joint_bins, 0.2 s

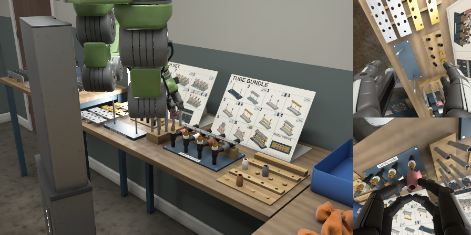R joints -62 18 41 55 111 133 103, 404 247 1029, 34 -4 -94, 11 99 0, 18, tips 18 -16 146, 18 18 146, -18 7 143, -18 -6 142. L joints 60 -5 79 43 109 161 -137, 302 588 1069, 0 0 -100, 100 -9 0, 126, tips 18 74 147, 18 -74 147, -18 -74 147, -18 74 147. Torso joints 804. Base. Camera -263 -995 1529, 44 82 -35, 88 -48 0

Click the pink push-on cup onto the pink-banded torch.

128 128 126 129 130 126 129 6 128 128 128 128 128 128 128 128 128 128 128 128 128 128 128 128 128 128 128 255 128 128 128 128 128 128 128 128 128 128 128 128 128 128 128 128
